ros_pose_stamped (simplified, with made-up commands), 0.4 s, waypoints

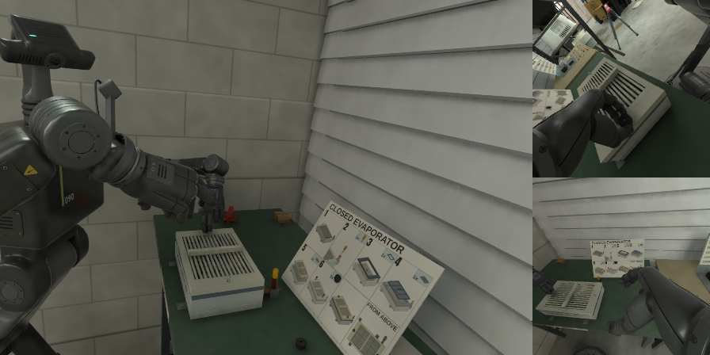R 371 -243 395, -11 63 -77, 98 18 0, 78, tips 15 0 124, 24 93 126, 7 94 125, -10 41 66, -21 39 60. L 351 287 108, 1 1 -100, -8 100 1, 15, tips 23 -33 124, 23 -68 125, 4 -58 123, -10 -43 56, -22 -42 51. Base. Camera 506 -767 609, 3 96 -27, 99 0 10
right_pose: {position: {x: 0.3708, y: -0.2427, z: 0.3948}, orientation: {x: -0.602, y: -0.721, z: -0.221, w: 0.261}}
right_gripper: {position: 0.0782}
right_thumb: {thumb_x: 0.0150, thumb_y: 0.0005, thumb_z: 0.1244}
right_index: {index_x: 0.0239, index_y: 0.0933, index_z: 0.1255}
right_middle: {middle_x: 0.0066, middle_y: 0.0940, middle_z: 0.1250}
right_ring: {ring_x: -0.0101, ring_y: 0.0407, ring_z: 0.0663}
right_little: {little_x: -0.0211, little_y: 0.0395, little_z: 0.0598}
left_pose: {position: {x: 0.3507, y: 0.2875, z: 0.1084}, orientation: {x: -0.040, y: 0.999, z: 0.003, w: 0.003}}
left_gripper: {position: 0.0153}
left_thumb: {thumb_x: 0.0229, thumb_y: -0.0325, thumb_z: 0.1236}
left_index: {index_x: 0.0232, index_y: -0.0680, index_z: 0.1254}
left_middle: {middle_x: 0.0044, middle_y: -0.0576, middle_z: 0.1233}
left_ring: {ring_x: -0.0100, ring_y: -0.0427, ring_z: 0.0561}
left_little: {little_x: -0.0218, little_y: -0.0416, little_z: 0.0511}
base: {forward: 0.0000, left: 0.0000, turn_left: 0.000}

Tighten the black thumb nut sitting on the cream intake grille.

right_pose: {position: {x: 0.3700, y: -0.2427, z: 0.3950}, orientation: {x: -0.602, y: -0.721, z: -0.222, w: 0.262}}
right_gripper: {position: 0.0781}
right_thumb: {thumb_x: 0.0150, thumb_y: 0.0001, thumb_z: 0.1239}
right_index: {index_x: 0.0239, index_y: 0.0937, index_z: 0.1256}
right_middle: {middle_x: 0.0067, middle_y: 0.0938, middle_z: 0.1250}
right_ring: {ring_x: -0.0101, ring_y: 0.0408, ring_z: 0.0660}
right_little: {little_x: -0.0217, little_y: 0.0395, little_z: 0.0593}
left_pose: {position: {x: 0.3511, y: 0.2871, z: 0.1084}, orientation: {x: -0.033, y: 0.999, z: 0.004, w: 0.001}}
left_gripper: {position: 0.0003}
left_thumb: {thumb_x: 0.0106, thumb_y: -0.0645, thumb_z: 0.1086}
left_index: {index_x: 0.0214, index_y: -0.0474, index_z: 0.1184}
left_middle: {middle_x: 0.0058, middle_y: -0.0507, middle_z: 0.1194}
left_ring: {ring_x: -0.0105, ring_y: -0.0413, ring_z: 0.0566}
left_little: {little_x: -0.0212, little_y: -0.0408, little_z: 0.0518}
base: {forward: 0.0002, left: 0.0007, turn_left: 0.000}
